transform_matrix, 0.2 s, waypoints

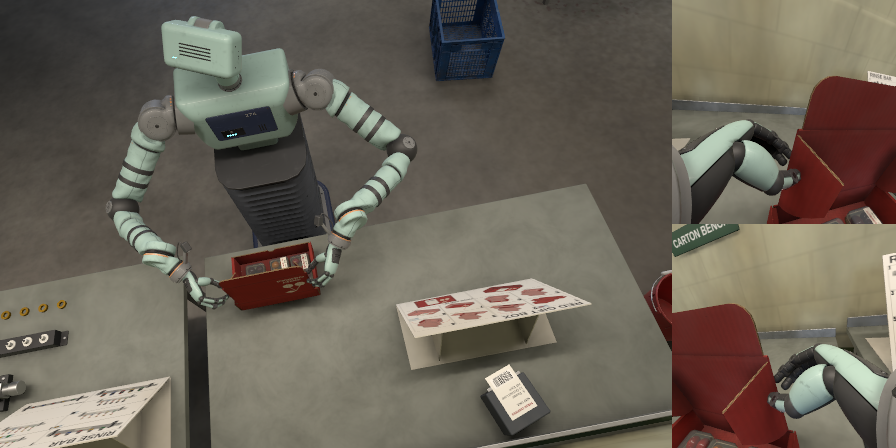R 567 -123 976, 5 82 -57, 100 -7 -1, 13, tips 13 28 104, 19 52 104, 4 54 104. L 563 118 973, 8 -81 -58, -100 -10 1, 14, tips 12 -27 104, 18 -53 105, 4 -54 105. Base. Camera 974 226 2096, -44 -1 -90, 16 98 -9
right matrix: 0.049 0.997 0.052 0.567 0.573 -0.071 0.817 -0.123 0.818 -0.010 -0.575 0.976; gripper: 0.013; thumb: 0.013 0.028 0.104; index: 0.019 0.052 0.104; middle: 0.004 0.054 0.104
left matrix: 0.065 -0.995 0.076 0.563 -0.572 -0.099 -0.814 0.118 0.817 0.009 -0.576 0.973; gripper: 0.014; thumb: 0.012 -0.027 0.104; index: 0.018 -0.053 0.105; middle: 0.004 -0.054 0.105
base: 0.000 0.000 0.000

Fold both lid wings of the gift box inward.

right matrix: 0.050 0.997 0.052 0.564 0.573 -0.071 0.817 -0.157 0.818 -0.011 -0.575 0.987; gripper: 0.047; thumb: 0.013 0.008 0.105; index: 0.018 0.070 0.105; middle: 0.003 0.072 0.106
left matrix: 0.065 -0.995 0.075 0.561 -0.573 -0.099 -0.814 0.153 0.817 0.010 -0.576 0.985; gripper: 0.049; thumb: 0.012 -0.007 0.104; index: 0.017 -0.073 0.105; middle: 0.003 -0.071 0.105
